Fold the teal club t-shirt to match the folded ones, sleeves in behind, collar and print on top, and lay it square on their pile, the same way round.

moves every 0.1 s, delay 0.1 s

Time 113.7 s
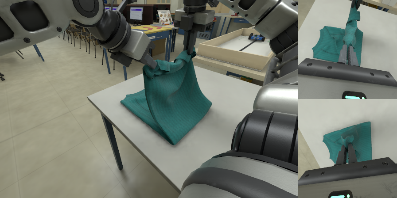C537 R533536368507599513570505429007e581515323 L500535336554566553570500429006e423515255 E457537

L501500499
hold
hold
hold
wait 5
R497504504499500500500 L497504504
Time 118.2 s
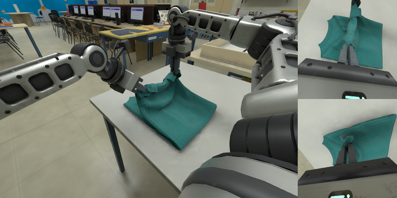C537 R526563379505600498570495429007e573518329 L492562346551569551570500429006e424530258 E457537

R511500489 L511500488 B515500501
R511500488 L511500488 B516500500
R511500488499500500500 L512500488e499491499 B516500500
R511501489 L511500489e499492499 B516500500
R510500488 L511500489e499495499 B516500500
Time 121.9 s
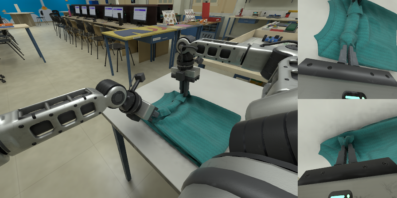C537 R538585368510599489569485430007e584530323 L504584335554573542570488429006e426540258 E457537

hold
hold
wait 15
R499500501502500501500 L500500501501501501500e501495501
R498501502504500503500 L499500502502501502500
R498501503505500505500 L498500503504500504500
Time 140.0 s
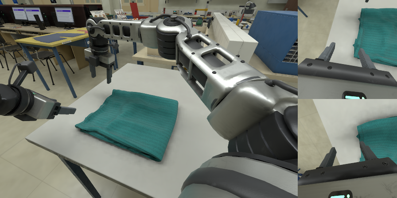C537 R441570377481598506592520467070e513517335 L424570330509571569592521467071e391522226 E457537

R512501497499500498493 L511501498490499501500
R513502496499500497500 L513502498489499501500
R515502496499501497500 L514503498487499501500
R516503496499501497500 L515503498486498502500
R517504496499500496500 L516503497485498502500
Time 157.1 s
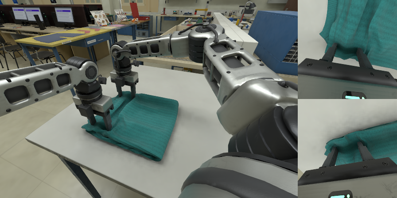C537 R470588369500600500594500465059e535521340 L454588324500600500594500465059e426525258 E457537

R500490501 L500491500499500500500
R500491502499500500500 L500492500
R500493502 L500493500
R500496500
hold
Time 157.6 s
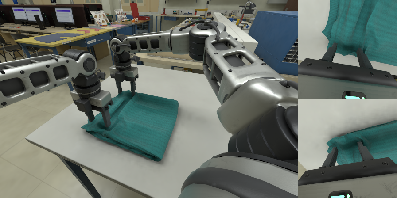C537 R471584370500600499594500465059e535520339 L453584324500600499594500465059e426523258 E457537

hold
L500500500
R500500500 L500499499500499500500
R499495498500498500500 L501494497500498500500
R498489495500497500500 L502489495500497500500
R496484492500496500500 L502485492500496500500
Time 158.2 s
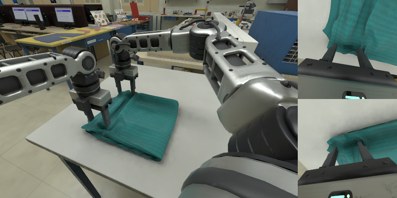C537 R470582369500600499594500467059e535519339 L454582323500600499594500466059e426522257 E457537

R495484491500495499500 L503484489500495500500
R493486489500493500500 L503486487500494500500
R492489487500492500500 L505489485500493500500e491487492
R492492485501491500500 L506492483500490500500e490487491
R491494482501489500500 L506494481500488500500e489490491
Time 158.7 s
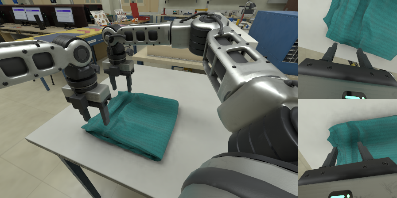C537 R467575363500600500598500478059e535516339 L456575317500600500597500478059e422516254 E457537

R489496481500488500500 L506496479500488500500e488491490
R488497480499488500500 L507497477500488500500e489490490
R488497479500488500500 L508497476500489499500e489491490
R489497478500489500500 L508497476500489499500e490491490
R489498479500490500500 L507498478500490500500
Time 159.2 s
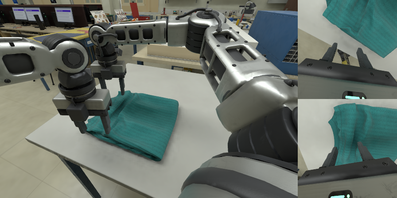C537 R460573351500600500600500502059e531514338 L460573303500600500600500502059e414510248 E457537

R489499481500491500500 L506499479500491500500
R490500483500492500500 L506500481499492500500
R492500486500494500500 L505500484499494500500
R496500492500497500500 L504500491500497500500
R499500497 L501500497
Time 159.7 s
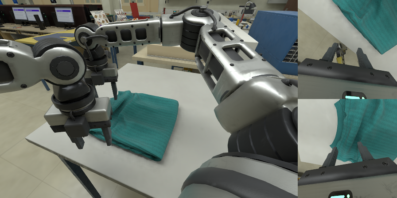C537 R456572343500600501599500515059e528513337 L463572294500600500599500514059e412507245 E457537

hold
hold
B500500499
B500500492
B500500480
B500500465
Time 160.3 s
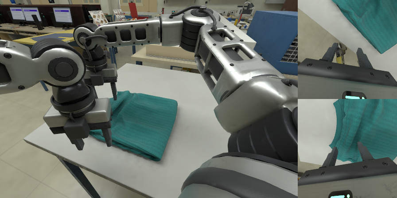C537 R456572343500600501599500515059e528513337 L463572294500600500599500515059e412507244 E457537

R501500501 L501500500 B500500451
B500500441
R501500500 B500500434
R501500500 B500500429
B500500427
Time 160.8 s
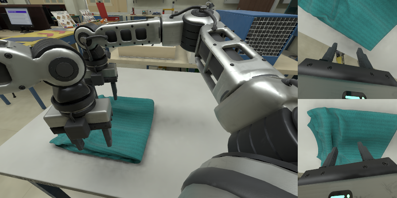C537 R456572343500600501599500515059e525513338 L463572294500600500599500515059e411507242 E457537

L501500501 B500500429
B500500435
L500500500 B500500444
B500500454
B500500467
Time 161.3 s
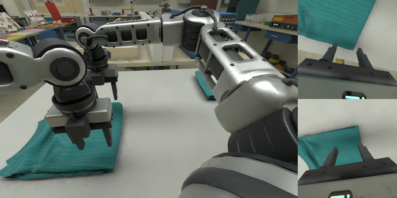C537 R456572343500600501599500515059e526513338 L463572294500600500599500515059e411507243 E457537

R499500499 L499500499 B500500482
hold
R498500499
hold
hold
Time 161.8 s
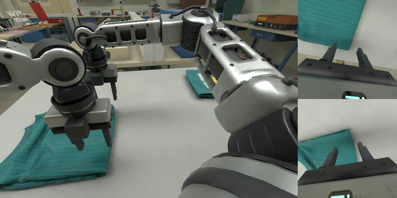C537 R456572343500600501599500515059e528513337 L463572294500600500599500515059e412507244 E457537

hold
E507501
E530503
E563505
E594507
E611509
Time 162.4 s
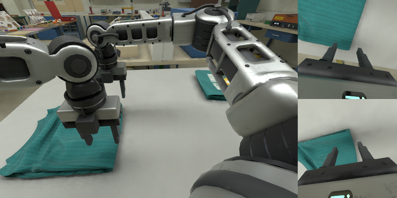C538 R468572347500600501600500504059e539513334 L470572297500600500600500504059e414507253 E463538

E609509
E588507
E555504
hold
hold
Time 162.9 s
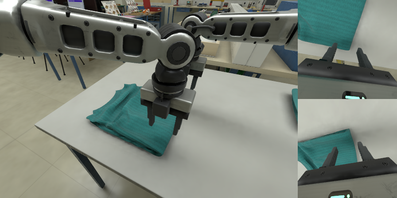C540 R531571346501600500589500454059e587512300 L509571302500600500589500454059e438506291 E492540

hold
hold
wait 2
R499503500 L500503500
R499507500 L500507500
R499510500500500501500 L500510500500500501500
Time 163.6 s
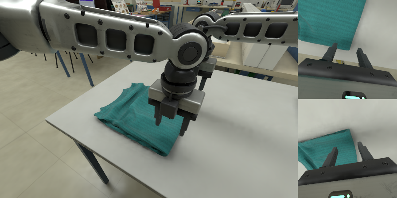C540 R535572344501600500587500451059e589512297 L511572301500600500587500451059e441506293 E494540

R500511500 L500511500
R500512499501500501500 L500512500501500501500
R499513499501499501500 L500514500
R499514500 L500514500501499501500
R499515500500500502500 L500515501
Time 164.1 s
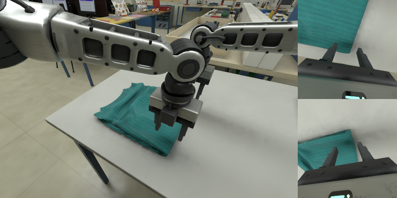C540 R535578344499600501588501452059e590515297 L511578301499600501587502451059e442509294 E494540

R499514500501500502500 L500515500500500501500
R499514499 L500513500500500501500
R499513500501500501500 L499512500
R499512500 L499512500501499501500
R500510500500499501500 L500510500
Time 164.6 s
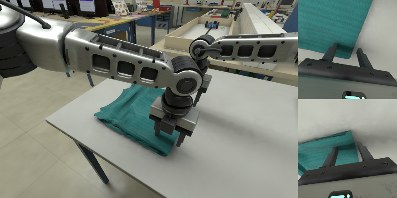C540 R534585344497600502588504452059e591518297 L511585302497600502588504452059e443512295 E494540

R500508500 L501508500
R500504500
hold
hold
hold
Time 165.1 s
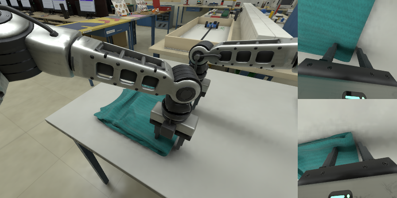C540 R534589344496600502588505453059e591520297 L511589302496600503588505453059e444514296 E494540

hold
R500501500 L499501500
L499502500
R500502500 L500502500
hold
R500502500 L500501501
L500502501
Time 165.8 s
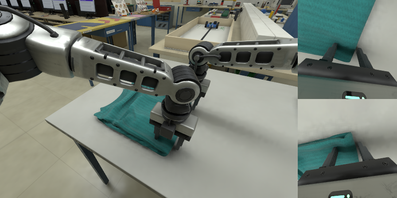C540 R534589344496600502588505453059e591520298 L511589302496600503588505453059e444514296 E494540

R500502500 L500502500
hold
R499502500 L500501500
L500502500
R500502500
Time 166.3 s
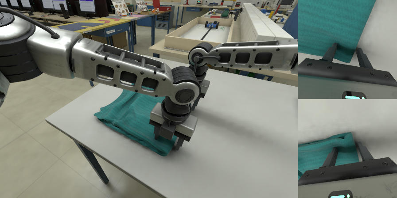C540 R534590344496600502588505453059e591521298 L511590302496600503588505453059e444514296 E494540

L500502500
hold
R500502500
L500502500
R500502500
hold
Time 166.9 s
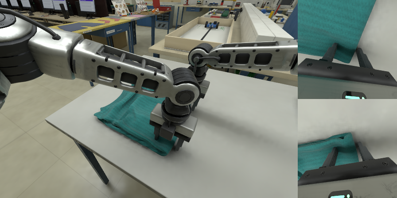C540 R534591344496600503588505453059e591521298 L511591302496600503588505453059e445515296 E494540

R500502500 L499502500
hold
R500503500
L500502501
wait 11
R500502500500500500497 L499502500500500500497
hold
R500502500499500499497 L500502500499500500497
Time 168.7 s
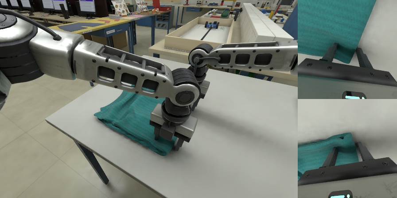C540 R534591344495600503588506453056e591521298 L511591302495600503588506453056e445515296 E494540

hold
R501502500499500499497 L501502500499500499497
R501503499
R501503499500500500497 L501502499500500499497
R501502500
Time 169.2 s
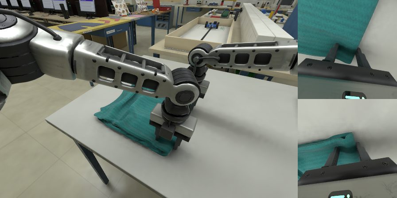C540 R534591344495600503588506453048e591521298 L511591302495600503588505453048e445515296 E494540

R501502500499500499497 L500503500500501500497
L500502500
R501503499499501499497 L501502499499500500497
hold
R501502500500500500497 L501503500499500499497
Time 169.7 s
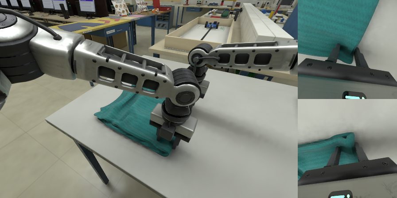C540 R534591344495600503588505453043e591521298 L511591302495600503588506453042e445515296 E494540

R501503500
R501503500499500499497 L500502499499500499497
R501503500499500499500 L500503499
R501503500500500499497 L501503500500500499497
hold
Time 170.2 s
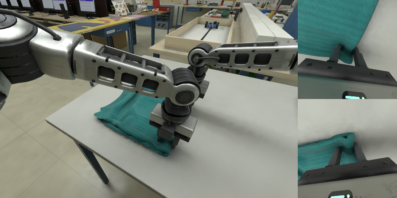C540 R534591344495600503588506453037e591521298 L511591302495600503588505453037e445515296 E494540

R502503499499500500497 L500503499499500500497
hold
R501503500499500500497 L500503500499500500497
hold
R501503500500500499497 L500503499500500499497
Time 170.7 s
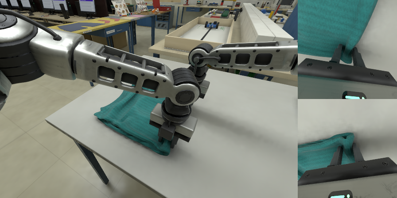C540 R534590344495600503588506453030e591521298 L511591302495600503588506453030e445515296 E494540

hold
R501503500500500499497 L501503499499500500497
hold
R501503500499500500497 L501504500499500500497
hold
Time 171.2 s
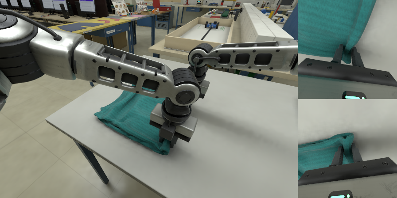C540 R534590344495600503588506453023e591521298 L511591302495600503588506453024e445515296 E494540

R501504500499500499497 L500503499500500499497
hold
R501503500500500500497 L501504500499500500497
L501503500499500500500
R502504500499500499497
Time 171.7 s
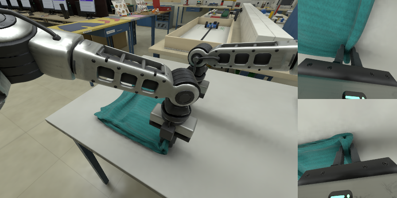C540 R534590344495600503588506453018e591521298 L511591302495600503588506453020e445515296 E494540

R501504499499500499500 L500504499499500499497
hold
R501503500 L501503499
hold
R501504500500500500497
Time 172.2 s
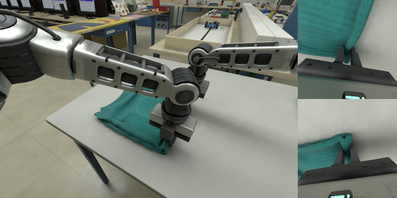C540 R534590344495600503588506453016e591521298 L511591302496600503588505453018e445515296 E494540

R501504500500500500496 L500503500
hold
hold
R501503500 L500503499500500500497
L500503499500500500508
hold
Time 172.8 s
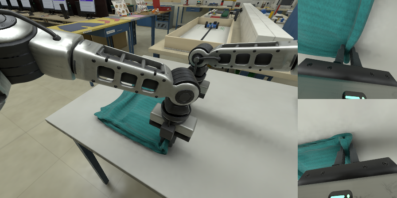C540 R534590344495600503588506453014e591521298 L511591302496600503588505453018e445515296 E494540

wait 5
R500504500
hold
hold
hold
R501503500499500499495 L500503500499500500504
hold
R500504500500500500497 L501503499499500500504
hold
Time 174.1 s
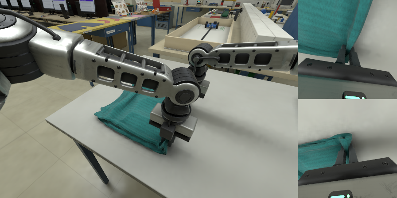C540 R534590344496600503588505453008e591521298 L511590302496600503588505453010e445515296 E494540

L500504499500500500504
hold
R500503500499500500497 L499504500499500500504
hold
hold
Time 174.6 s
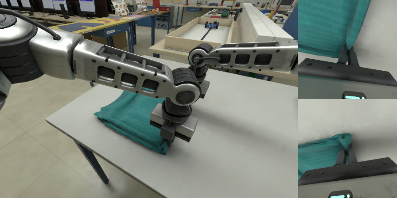C540 R534590344495600503588506453008e591521298 L511590302496600503588505453007e445515296 E494540

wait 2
R500499501 L499499500
R499494501500500501500 L498494500500500501500
R498489501501500501500 L498490500500500502500
R499486501501501501500 L498487500501500502500
R498484502501501501500 L498485501
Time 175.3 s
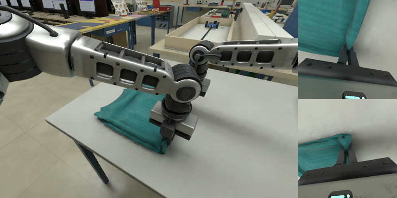C540 R534587344494600503588507453007e592520297 L511587302494600503588507453007e444513296 E494540

R497483502501500502500 L497483502501500502500
R496481502501500502500 L497481502
R497481502501500502500 L497481502501501502500
R496479502501500502500 L496479502501501503500
R496477503501500502500 L495478502501500503500
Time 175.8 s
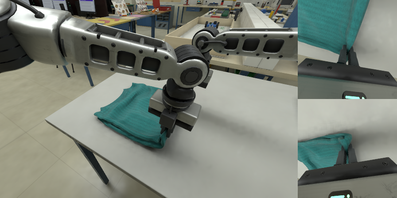C540 R532578345491600505587510453007e592517296 L509578303491600505587510452007e444509294 E494540

R494476503502500504500 L494476503502500504500e501484494
R492475504503501506500 L492475504503500506500e502481492
R491473504504501506500 L491473504503501506500
R490472505504501506500 L489472504503501506500
R489471505504501506500 L488471505504501507500
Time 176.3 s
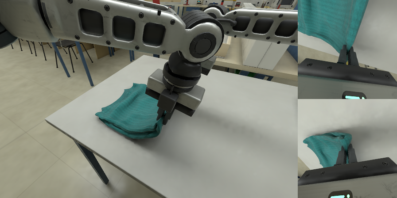C540 R529565347484598509586519452007e592513295 L506565304483598509586519452007e444500291 E494540

R488471504504501507500 L487470506504501507500
R488470504504501507500 L486470505504501507500
R488470505503501507500e497489498 L486470505504501507500
R488470504504501506500 L486471505504501507500
R489471503504502506500 L487471505503501506500e499478485
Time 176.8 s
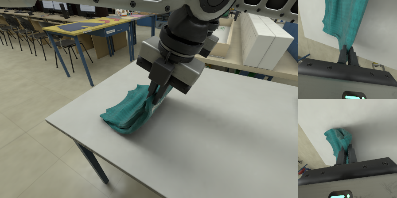C540 R522549349472595516582532453007e591509294 L498549307472594516582533453007e443492286 E494540

R491472503504503506500 L487472505503503506500e499475481
R491473502504503506500 L487473505504504506500e499476480
R491474501504503506500 L487474504504504505500e498478480
R491475501503504505500 L487475503504503505500e497482483
R492475501503504505500 L487476503504503505500e497484484
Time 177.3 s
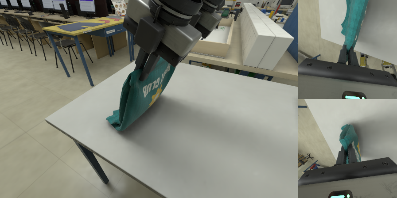C540 R517534351463590524576544452007e590504293 L491534310463590524575544451007e442480277 E494540

R492476500504504505500 L487477504503504505500e498484482
R492478500504503505500 L488478503503504505500e497487485
R493479499503503504500 L489479502503503505500e496491489
R493481500503503504500 L489480503503503504500e497490487
R494482499503503504500 L489482503503502504500e498489483
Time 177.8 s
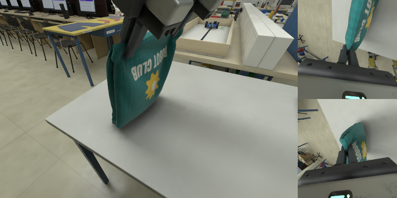C540 R513521351458585532568553449007e589500291 L485521311457585532568553449007e440473269 E494540

R495484499502503504500 L490483502503502504500e497491486
R495485499502502503500 L491484501502502503500e496494491
R495486499502502503500 L491486502502502503500
R496488499502502503500 L492489501502502503500
R498493499 L496494500
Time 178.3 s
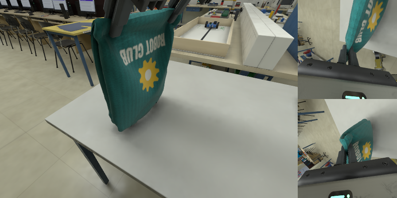C540 R510512350454581537563559449007e588497290 L479512313454581537562559449007e438469263 E494540

R499498500 L499498500
hold
hold
hold
hold
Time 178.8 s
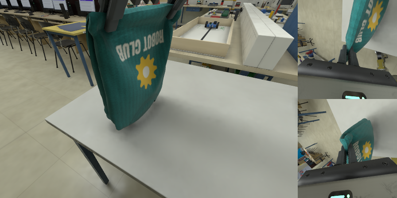C540 R509511350454580538561560449007e588496290 L478511313453580538561561449007e438468262 E494540

hold
hold
hold
hold
L500499500
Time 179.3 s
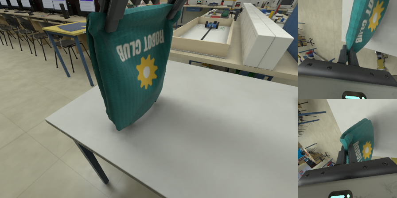C540 R509511350454580538561560449007e588496290 L478511313453580538561561449007e438468262 E494540

hold
hold
L500500500
hold
hold
